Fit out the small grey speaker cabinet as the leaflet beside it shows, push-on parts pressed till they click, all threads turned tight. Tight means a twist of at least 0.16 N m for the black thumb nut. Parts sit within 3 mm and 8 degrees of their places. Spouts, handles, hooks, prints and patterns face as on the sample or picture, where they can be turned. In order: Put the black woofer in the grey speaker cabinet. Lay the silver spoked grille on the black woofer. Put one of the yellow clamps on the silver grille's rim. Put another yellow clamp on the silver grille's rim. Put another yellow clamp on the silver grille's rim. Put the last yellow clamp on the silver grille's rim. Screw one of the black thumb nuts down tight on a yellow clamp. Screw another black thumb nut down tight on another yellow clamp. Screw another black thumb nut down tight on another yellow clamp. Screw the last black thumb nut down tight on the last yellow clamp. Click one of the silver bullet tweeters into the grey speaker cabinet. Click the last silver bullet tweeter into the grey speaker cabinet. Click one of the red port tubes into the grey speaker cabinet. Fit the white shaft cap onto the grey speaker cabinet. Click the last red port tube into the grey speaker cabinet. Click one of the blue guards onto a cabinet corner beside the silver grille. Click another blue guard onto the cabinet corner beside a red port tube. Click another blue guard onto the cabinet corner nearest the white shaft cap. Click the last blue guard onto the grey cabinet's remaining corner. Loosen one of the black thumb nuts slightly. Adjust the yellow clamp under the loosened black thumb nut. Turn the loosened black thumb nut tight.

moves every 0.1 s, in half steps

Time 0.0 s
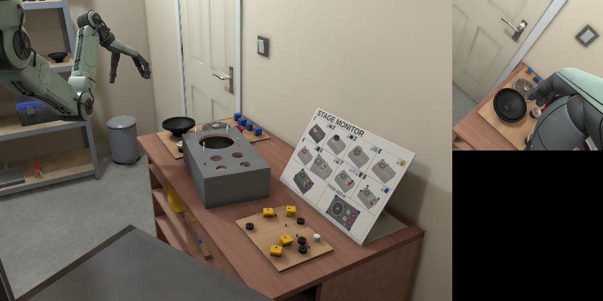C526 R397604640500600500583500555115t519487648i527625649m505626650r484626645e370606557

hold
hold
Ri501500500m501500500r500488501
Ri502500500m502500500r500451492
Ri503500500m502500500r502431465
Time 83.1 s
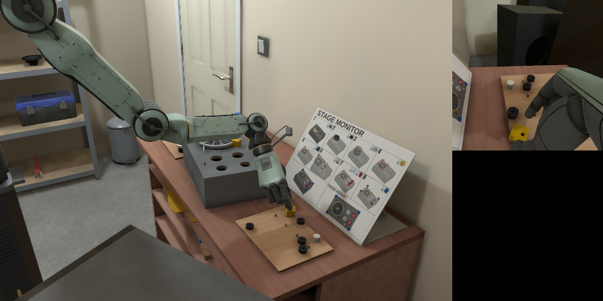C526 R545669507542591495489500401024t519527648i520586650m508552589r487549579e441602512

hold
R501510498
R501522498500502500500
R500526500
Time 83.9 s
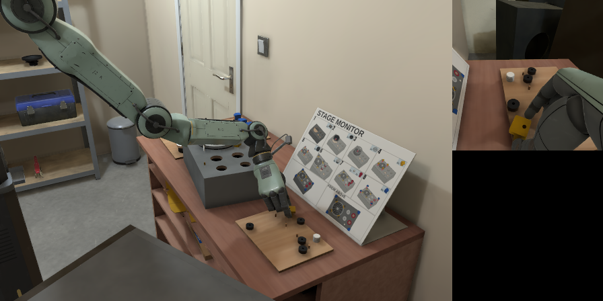C526 R545677506542591495488500401021t519529648i520585650m508552589r487549579e443600512

Rt500501500i500498500
Rt500504500i500496500
Rt500501500i500501500
Rt500503500i500499500
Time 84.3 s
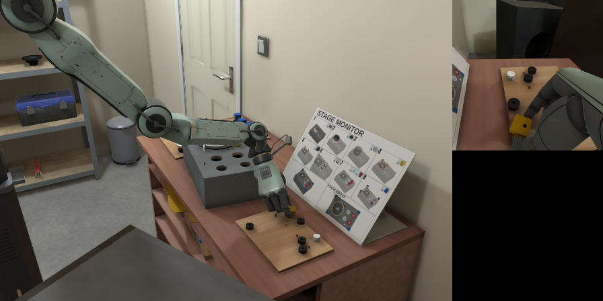C526 R545677506542591495489500401018t519531649i520584650m508552589r487549579e444600513

Rt500504500i500497500
hold
Rt500504500i500496500
Rt500504500i500496500
Rt500502500i500498500
Rt500507498i501493498m500500498r500500498
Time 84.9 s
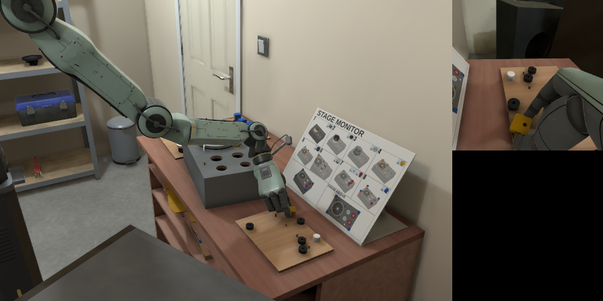C526 R545677506542591495489500401013t520535649i520581650m508552589r487549579e444600513

Rt501513496i502487496m500500496r500500496
Rt501514496i502486497
Rt501515496i502486497m500500496r500500497
Rm500500496r500500497
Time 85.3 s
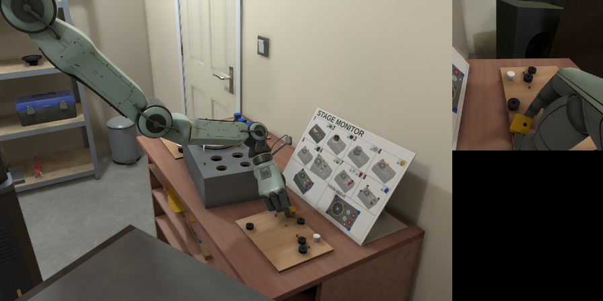C526 R545677506542591495489500401011t519536648i520579650m508552585r487549575e444600513

Rm500500496r500500497
Rt502514496m500500496r500501497
Rm500500496r500501497
R500498500
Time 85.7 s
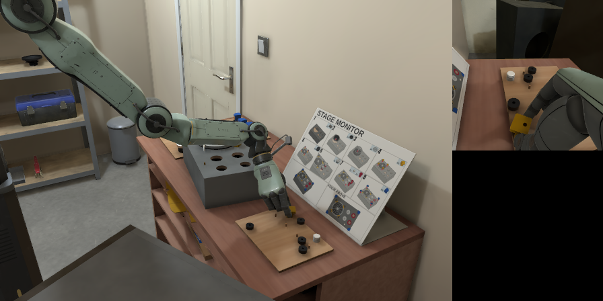C526 R545677506542591495489500401011t520536648i520579650m508552579r487550571e444600513

R500484500m500501497r500501497
R499468502
R495450504500494500500
R489438507500490500500i502486496m500501499r500501499
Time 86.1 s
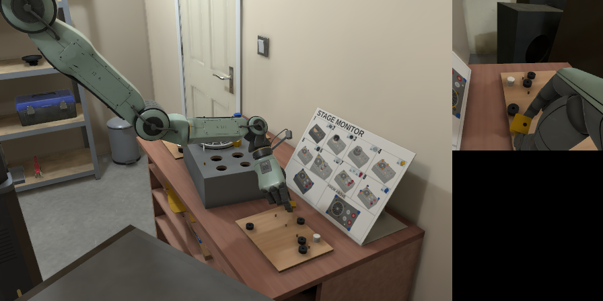C526 R545670507542591496490500400011t520536648i520579650m508553576r487550568e440602511

R479434515500486500500
R470438526500480500500
R460444534500476500500
R449446544500472500500
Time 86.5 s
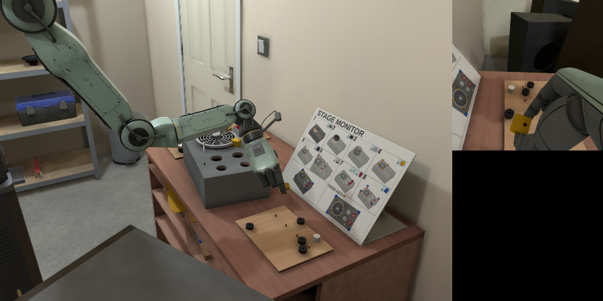C526 R538656512542591502504500400012t520536648i520579650m508554576r487551568e429609509

R440448552500470500500
R434454558500466500500
R431460559500466500500
R433464560500464500500
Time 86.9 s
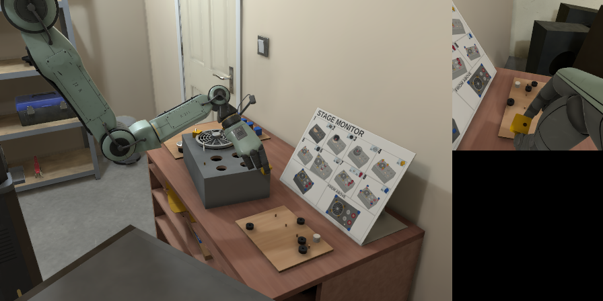C526 R524646524541591512528500404012t520536648i520579650m508554576r487551568e414616507

R433468560500464500500
R432472561500464500500
R432474561500464500500
R431476563500464500500
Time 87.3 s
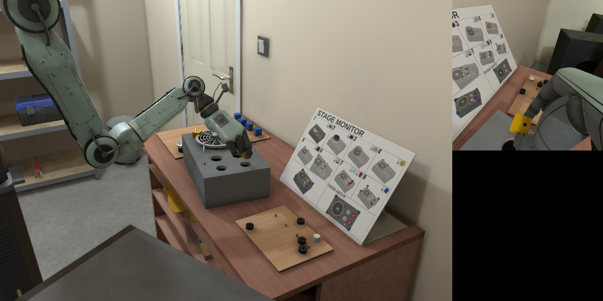C526 R509639538536591522553500415012t520536648i520579650m508554576r487551568e402619504

R429480562502464501500
R428482564501464503500
R427484565499466502500
R428490568502466501500
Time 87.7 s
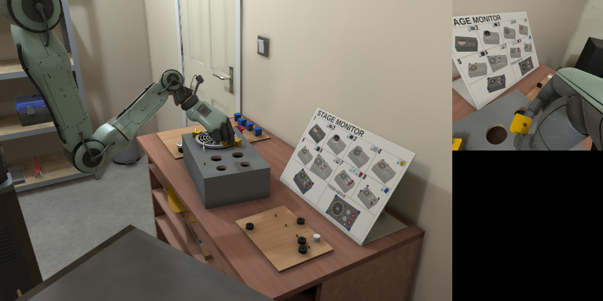C526 R493635552529591530573499431012t520536648i520579650m508554576r487551568e394621500

R429494566502468501500
R431502563502470501500
R439512557502474501500
R461522537502482501500
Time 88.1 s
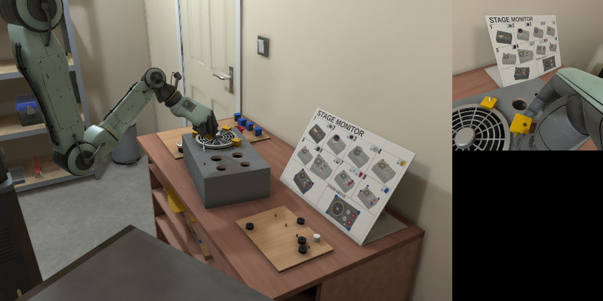C526 R478635565522591536586499449012t520536648i520579650m508554576r487551568e388622497

R482524517502490501500
R495516504
hold
R500502500
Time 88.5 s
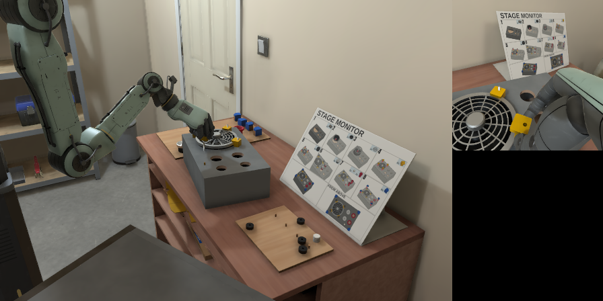C526 R476638568520591537588500452012t520536648i520579650m508554576r487551568e387622495

hold
hold
hold
R500502500
R498506499
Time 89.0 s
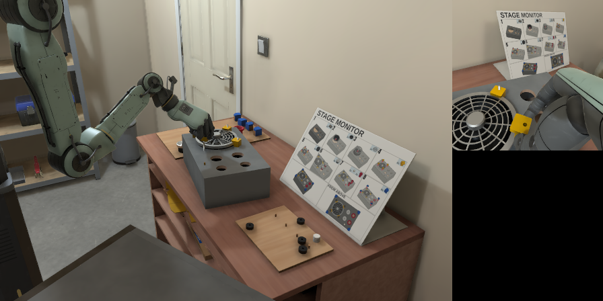C526 R476639568520590538588500452012t520536648i520579650m508554576r487551568e387622495

R498510499
R498510499
R498510499
R500510500498500499500
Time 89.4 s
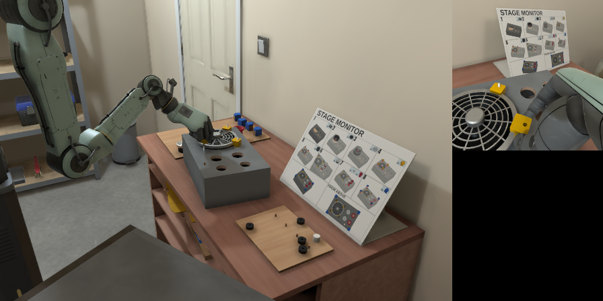C526 R475641568520591537588500452012t520536648i520579650m508554576r487551568e386622494

R500512500
R498510499
R498510499
R499510497
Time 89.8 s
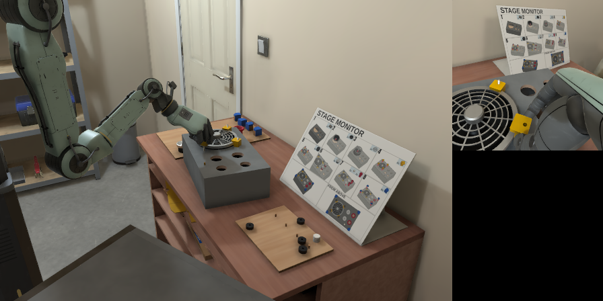C526 R475643567521591537588499452012t520536648i520579650m508554576r487551568e385622493

R499510497
R498510499
R498512499
R501512498
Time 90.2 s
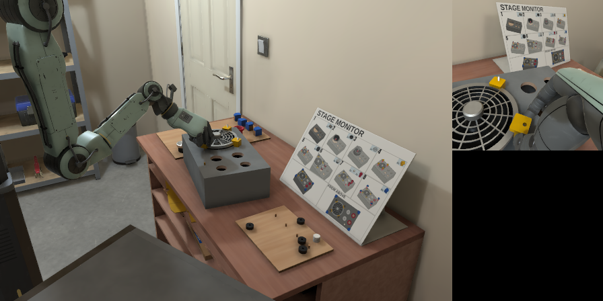C526 R475646567521591537588499452012t520536648i520579650m508554576r487551568e385622492

R501510498
R500510500
R500510500
R500510500
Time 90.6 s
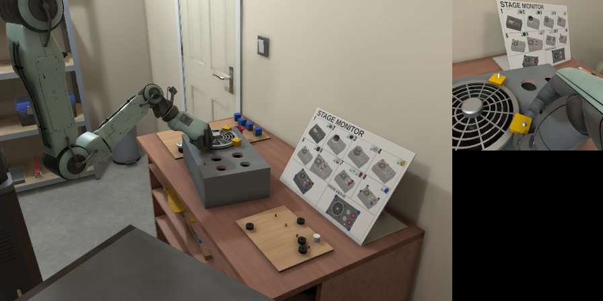C526 R475648567520591537588500452012t520536648i520579650m508554576r487551568e384622492

R500510500
R500510500
R500506500
R500506500498500499500
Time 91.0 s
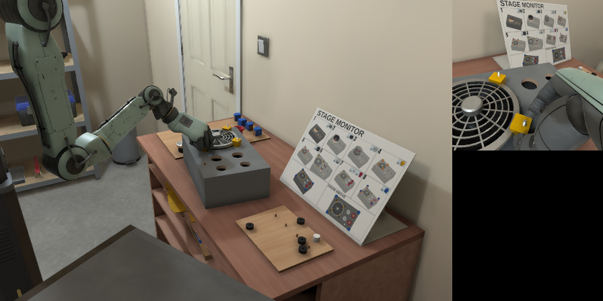C526 R475649567521590537588499452012t520536648i520579650m508554576r487551568e384622491

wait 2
Rt500510498i501491498
R500504500t500503499i500497499
Rt500499500i500501500
hold
Rt500499500i500501500
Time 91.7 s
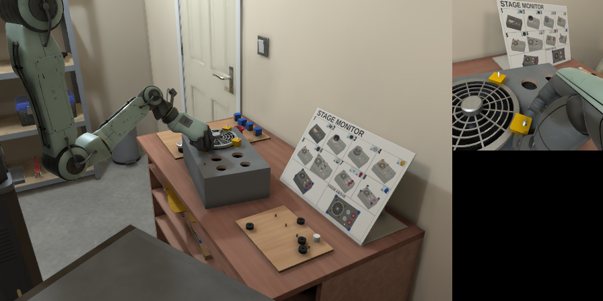C526 R475649567521591537588499452014t520534649i520580650m508554576r487551568e384622491

R500500500
R500482500t500497500i500503500
R499462502t499493500i499506500m500499505r500499504
R501456503i499505500m500498508r500499506
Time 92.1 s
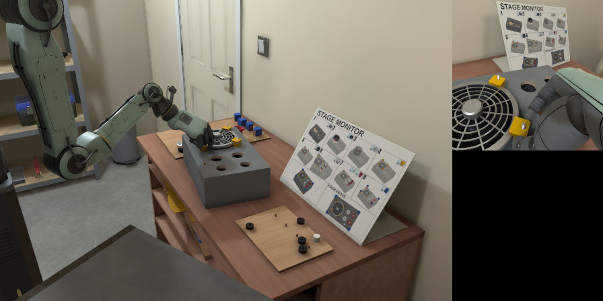C526 R475646567521591536588499452019t520531649i520584650m508554577r487551569e385622492

R502462501i500502500m500498509r500499506
R500476500i500499500m500500507r500499506
Rm500501505r500499505
Rm500500503r500499504
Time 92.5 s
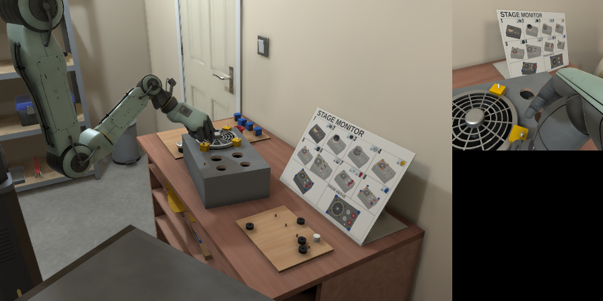C526 R475640567521591536588499452023t519527648i520586650m508552587r487549577e386622494

Rm499500502
hold
Rt500496501i500506502m499500506r500500501
Rt500484502i500519502m499506526
Rt500472502i507530501m498532551
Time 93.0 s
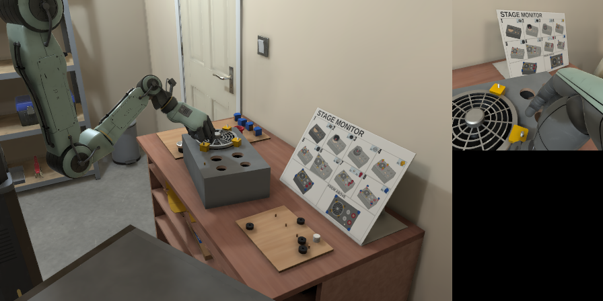C526 R475640568521591536588499452033t519521650i520595652m507552599r487549580e386622494

Rt500468498i510529498m499561551
Rt500477497i509519497m501563530
Rm503537507
Ri502503499m502517500
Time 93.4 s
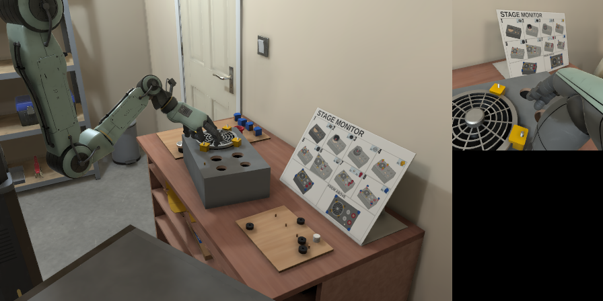C526 R475640567521591536588499452114t519489648i530624650m507619650r487549580e386622494

hold
Rm500504500
R502498497
R511492486
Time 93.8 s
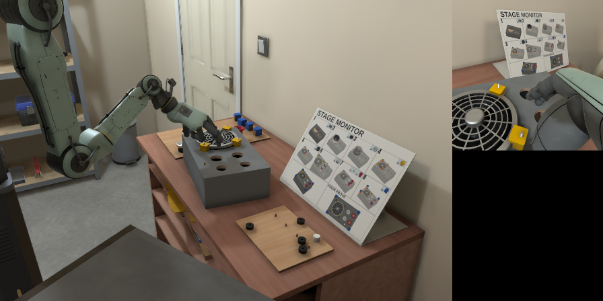C526 R475640567521591536588499452115t519488647i531623650m508625650r487549580e386622494

R523486470499500502500t500507501i500498500m500498499
R538490446496500502500t500511502i500495500m500495500
R551498428493500503500t500512501i500493500m500492500
R559506416492500505500t500511500i500494498m500490500
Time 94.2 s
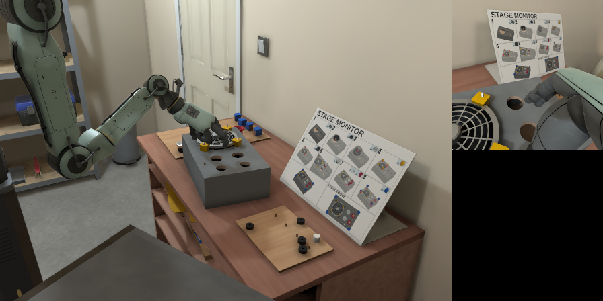C526 R483638556519592534588499453101t519498649i530616652m508620650r487549580e386622493

R561510416491500504500t500511500m500489500
R561514416491500504500t500511500i500495499m500490500
R561516416491500504500t500511500i501493500m500490500
R561516416491500504500t500511500i500491500m500490500
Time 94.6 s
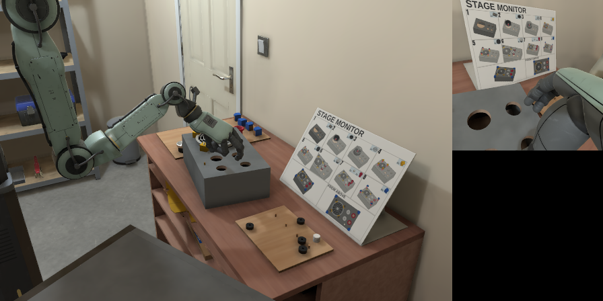C526 R496641537515595529589500454076t519512649i531607650m508606650r487549580e389622494

R561518416488500504500t500510500i500490500m500489500
R561520416488500504500t500509500i500490500m500489500
R561520416489500503500t500508500i500489500m500489500
R561522416489500503500t500508500i500489500m500489500
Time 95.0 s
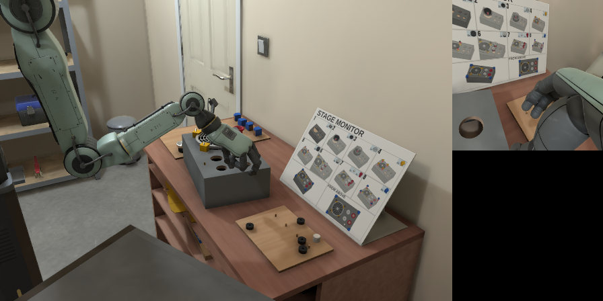C526 R510646518511597522589500454051t519524649i531594650m508592650r487549580e396621494

R561522416488500504500t500502500i500489500m500494500
R560522417488500504500t500502500i500495500m500495500
R560524417488500504500t500503500i500496500m500496500
R562526418488500504500t500503499i500499499m500498499r500500499
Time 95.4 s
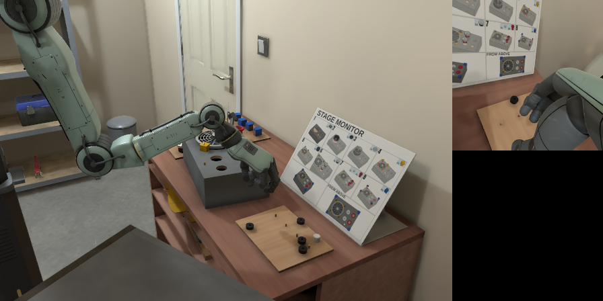C526 R523651499507599514589500455037t519528649i531584650m508584650r487549580e407619493

R562526418491500504500t501500500i500499500m500499500r500499500
R560528417491500504500t500501500m500499500
R560530417489500503500t501507499i500497500m500497500r500500499
R559532419489500503500t500501500i500499500m500499500r500501500
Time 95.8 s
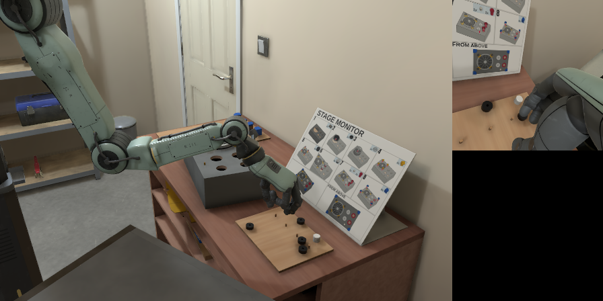C526 R536657480503600507590501456032t520531648i531583650m508582649r487548579e420615489

R558534421489500503500
R555538426492500502500r500500501
R548542438492500502500m500501500
R529540464
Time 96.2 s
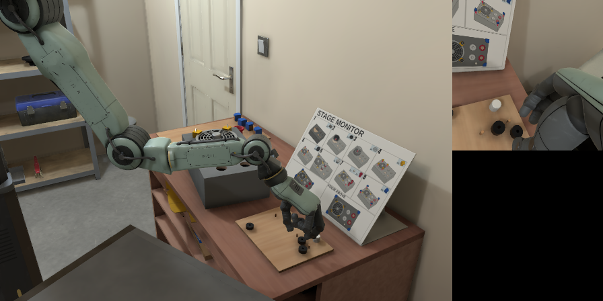C526 R547666464500600501590501456033t520530649i531582650m508582650r487549580e433609484

R513534487
R503520499
R499506502498500499500
hold
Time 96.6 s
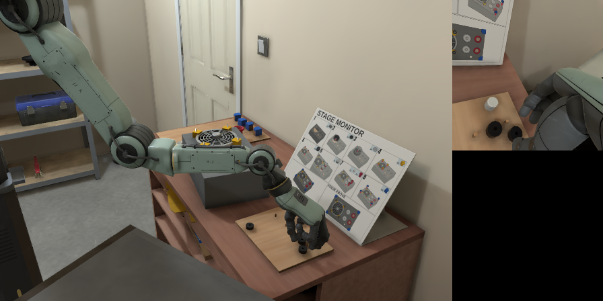C526 R549671462500600500590500456033t520530649i531583650m508582650r487549580e435608483

R501500503
hold
hold
R499506502
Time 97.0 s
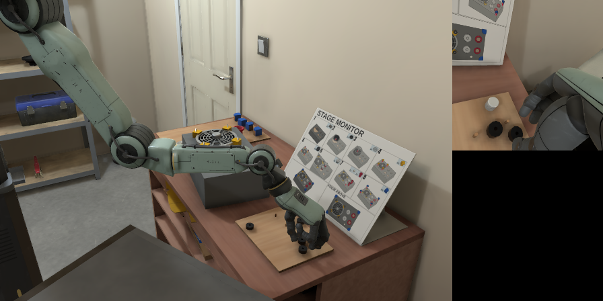C526 R549671462500600500590500456033t520530649i531583650m508582650r487549580e435608484

R497516501
R498522499
R500526500500502500500
R500524500t500503500i500497500m500497500
